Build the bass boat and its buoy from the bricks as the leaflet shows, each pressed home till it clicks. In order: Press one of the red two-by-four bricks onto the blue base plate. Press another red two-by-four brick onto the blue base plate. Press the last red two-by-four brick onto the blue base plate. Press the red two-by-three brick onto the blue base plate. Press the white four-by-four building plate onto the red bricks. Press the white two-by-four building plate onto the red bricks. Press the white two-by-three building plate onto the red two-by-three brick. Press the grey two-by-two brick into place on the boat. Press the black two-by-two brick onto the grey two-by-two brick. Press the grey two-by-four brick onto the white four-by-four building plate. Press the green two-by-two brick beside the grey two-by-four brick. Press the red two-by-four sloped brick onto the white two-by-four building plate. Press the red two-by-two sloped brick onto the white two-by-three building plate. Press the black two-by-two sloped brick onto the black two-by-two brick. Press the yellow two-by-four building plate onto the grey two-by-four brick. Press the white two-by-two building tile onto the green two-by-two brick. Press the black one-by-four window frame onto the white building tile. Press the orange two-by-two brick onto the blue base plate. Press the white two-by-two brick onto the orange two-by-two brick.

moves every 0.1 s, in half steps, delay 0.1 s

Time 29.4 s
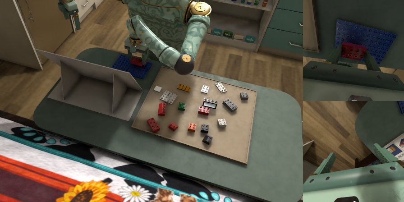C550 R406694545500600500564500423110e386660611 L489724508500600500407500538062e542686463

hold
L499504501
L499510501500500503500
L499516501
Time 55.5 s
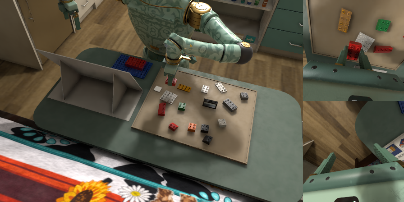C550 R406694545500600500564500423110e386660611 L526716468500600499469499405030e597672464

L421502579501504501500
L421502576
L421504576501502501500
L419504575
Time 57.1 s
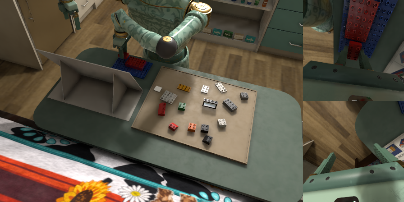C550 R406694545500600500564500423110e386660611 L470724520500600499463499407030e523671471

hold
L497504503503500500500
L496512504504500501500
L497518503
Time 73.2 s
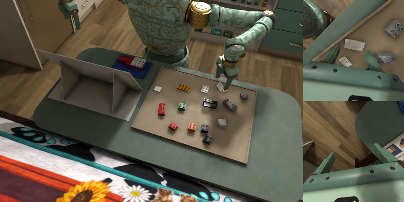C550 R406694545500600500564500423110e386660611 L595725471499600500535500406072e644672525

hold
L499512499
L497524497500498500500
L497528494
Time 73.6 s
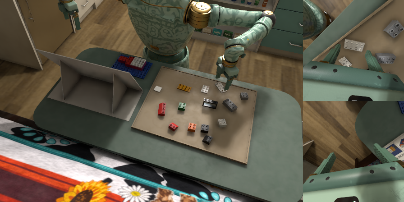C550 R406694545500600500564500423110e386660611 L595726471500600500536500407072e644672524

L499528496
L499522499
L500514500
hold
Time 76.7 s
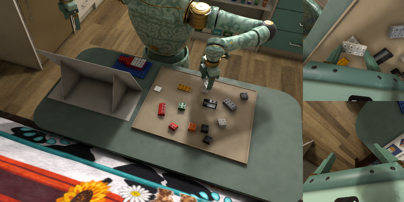C550 R406694545500600500564500423110e386660611 L569722467500600500521500402063e633671494

L394496509499516501500e422504402
L396496516500516500500e418500410
L397494520500516500500e408496417
L397496526500516503500e403496428
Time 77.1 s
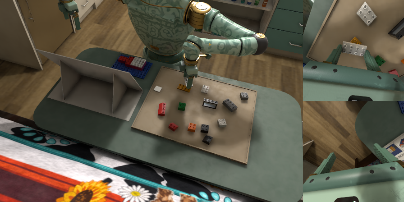C550 R406694545500600500564500423110e386660611 L545721470501600500509500400063e614672473

L400494532500516503500
L402494539499516501500
L403496546500516500500
L406496548500516500500
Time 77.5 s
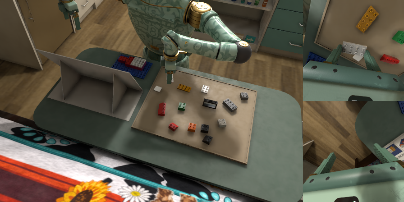C550 R406694545500600500564500423110e386660611 L523720477501600500497500400063e590670461

L409496554500516503500
L412496560500516503500
L415496565499518501500
L419494569499518501500
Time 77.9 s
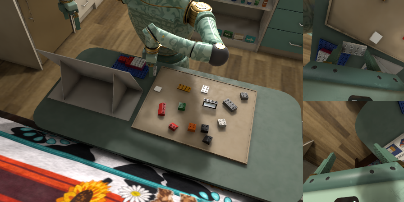C550 R406694545500600500564500423110e386660611 L503720490501600500484500401063e564667458

L422496572500516503500e390498513
L426498573501516501500e393502522
L431504575501516501500e399502530
L439510572500516503500e410506533
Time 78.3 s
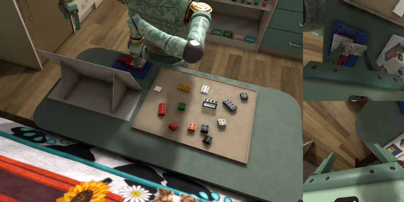C550 R406694545500600500564500423110e386660611 L486719506501600500472500404063e540666462

L457518556500514503500e434518528
L472524534501510501500
L488518516501506501500
hold
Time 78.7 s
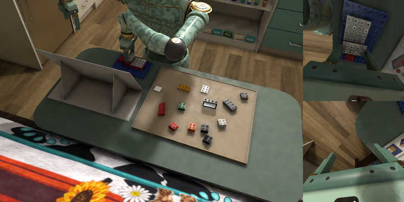C550 R406694545500600500564500423110e386660611 L478723517500600501463501407063e530670467

hold
hold
L500504500499500501500
L497510500499500504500
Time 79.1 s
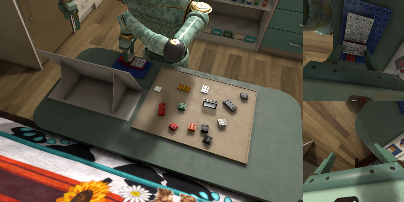C550 R406694545500600500564500423110e386660611 L478724517500600500463500407063e530671467

L499514501
L503516500
L503510500
L503504500
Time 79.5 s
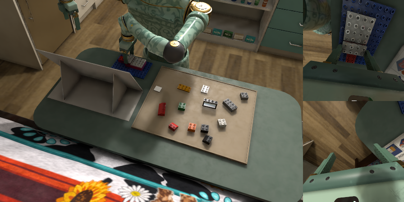C550 R406694545500600500564500423110e386660611 L478727517498600500463499407063e530673466

L500504500
L500506500
hold
hold
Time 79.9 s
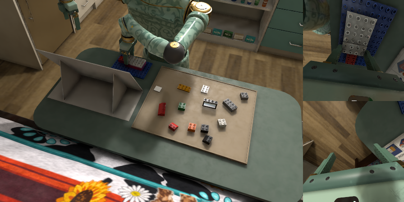C550 R406694545500600500564500423110e386660611 L478728517498600500463499407063e530674466

L501510501
L501518501
L501524501
L501526501
L501524501
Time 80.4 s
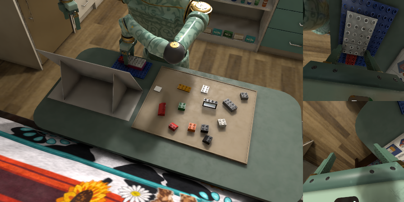C550 R406694546500600500564500423110e386660611 L478729517498600500463499407063e531674466

hold
L503514500
L503504500
L503502500
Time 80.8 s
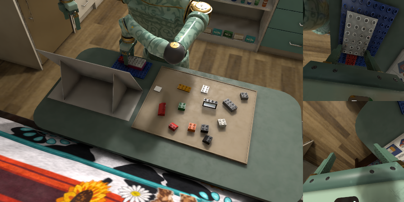C550 R406694546500600500564500423110e386660611 L478729517498600500463499407063e531674466

hold
L501502501
hold
L501502501500500500511
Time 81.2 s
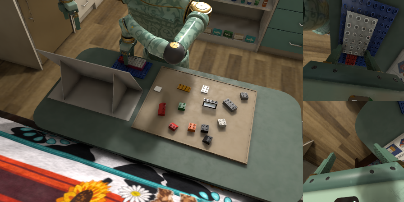C550 R406694545500600500564500423110e386660611 L478729517498600500463499407063e531674466

hold
hold
hold
L503494500
L507474493500496500500
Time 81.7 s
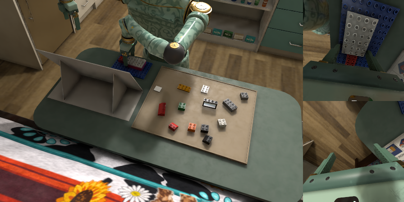C550 R406694545500600500564500423110e386660611 L478729517498600500463499407074e531674466

L515454481500490500474e521466490
L535454461500478500500e548462479
L553464442500466500500e574466472
L565478432501462499500e590478473
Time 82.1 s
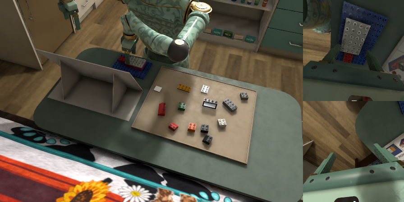C550 R406694545500600500564500423110e386660611 L483721510497600499474499403074e541667462

L568490432500462497500
L574498435500462497500
L577502438500462497500
L578502439500462500500
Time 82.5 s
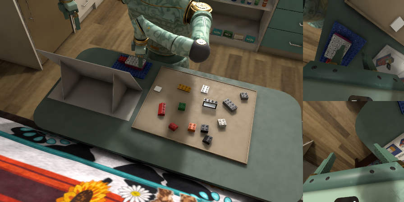C550 R406694545500600500564500423110e386660611 L498719496498600500502500400048e563664458

L581500442500462500500
L584502448500462497500e606504514
L585502452500462497500e604508522
L587502456500462497500e605508529
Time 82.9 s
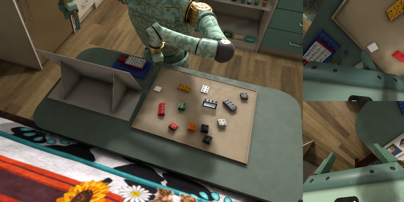C550 R406694545500600500564500423110e386660611 L516719484499600499530500405048e588665461

L588502457499462499500
L590502462500464500500
L594502466501462499500
L594502471501462499500
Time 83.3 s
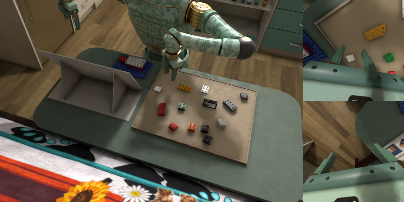C550 R406694545500600500564500423110e386660611 L535720475498600499555500417048e611668471

L594502474500462497500
L597502477500462497500
L596504481501462499500
L596506487500462500500
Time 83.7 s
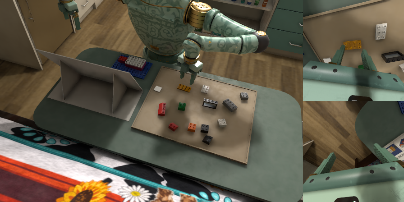C550 R406694545500600500564500423110e386660611 L556720469499600500577500436048e628671487

L593510490499462499500
L573516493500466497500
L551522496501474499500
L527514498501486499500
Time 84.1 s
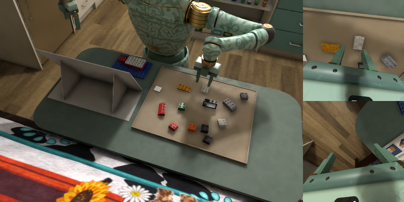C550 R406694546500600500564500423110e386660611 L573723467499600500591501458048e638673502

L508504500499494499500
hold
hold
L501512501
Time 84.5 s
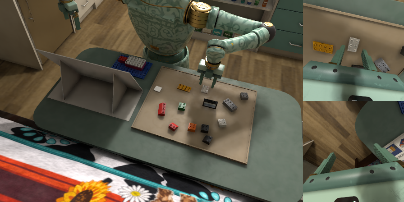C550 R406694545500600500564500423110e386660611 L575724467500600499593500462048e638673503

L500524503
L500530503
L499530501500498500500
L500524500
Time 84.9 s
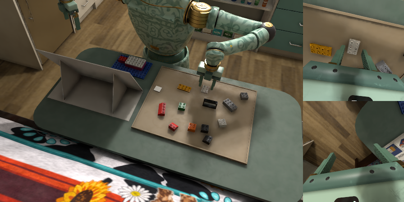C550 R406694545500600500564500423110e386660611 L575730467500600499593500462048e638674503

L501516501
hold
hold
L500500500
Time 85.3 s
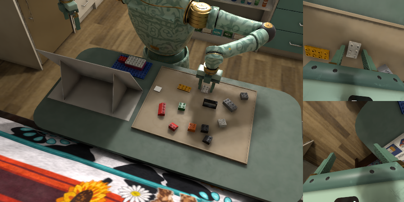C550 R406694545500600500564500423110e386660611 L575733467500600499593500463048e638674503

L500500500500500500460
L500500500500500500460
L500498500500500500460
L501498501500500500490
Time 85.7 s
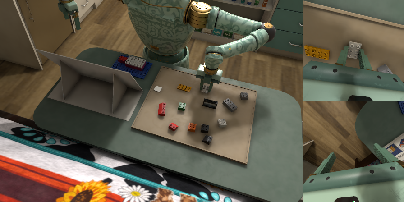C550 R406694545500600500564500423110e386660611 L575733467500600500593500463031e638674503

L500498503500500500490
L500500503500500500490
L500500500
Le501508499
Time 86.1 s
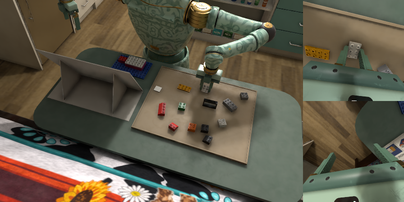C550 R406694545500600500564500423110e386660611 L575733467500600500593499463031e638674503

hold
hold
hold
L489476503500512500500
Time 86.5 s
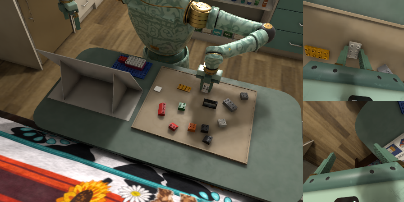C550 R406694545500600500564500423110e386660611 L575733467500600500593499463031e638675503

L472454503500526500500
L445452505500532500500
L418462510500534500500
L403476514500536500500
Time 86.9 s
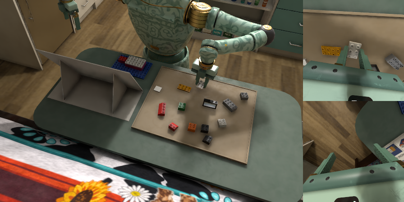C550 R406694545500600500564500423110e386660611 L563724468500600499582499443031e632672492

L398486519500536500500
L397492523501536501500e415482412
L399494527501536501500e407478421
L399494530499536501500
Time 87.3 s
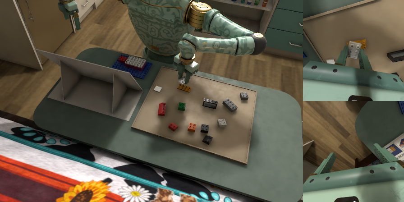C550 R406694545500600500564500423110e386660611 L541722473501600500564500423031e613668473

L400494534499536501500
L402496539501536501500
L403496543501536501500
L405496547500536503500
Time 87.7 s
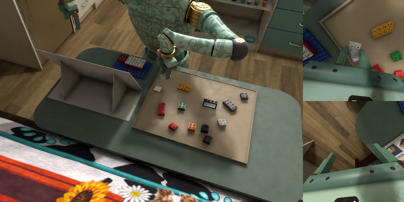C550 R406694545500600500564500423110e386660611 L519721481501600500541500409031e588665461

L406496548500536503500
L408494553500536503500
L411494558500536503500
L412496562499536501500
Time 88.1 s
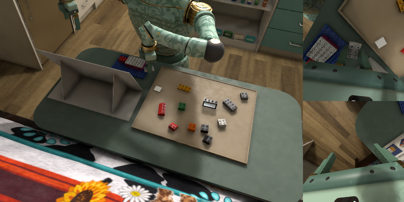C550 R406694545500600500564500423110e386660611 L499720493500600500515500401031e562663458

L415496565500536500500
L418496568501536501500
L421498571500536503500e397514532
L425504572500536503500
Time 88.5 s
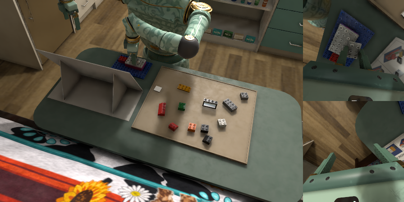C550 R406694545500600500564500423110e386660611 L481719508501600500487500401031e538663464

L432512568501536501500
L450520552501532501500
L469524532500526503500
L486516514500516503500
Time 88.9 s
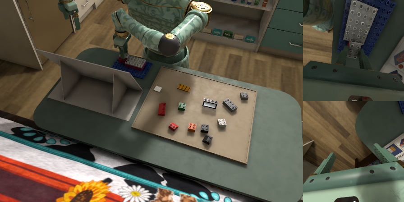C550 R406694545500600500564500423110e386660611 L470723519500600500464500407031e523668471

L496506504
hold
hold
L500504500
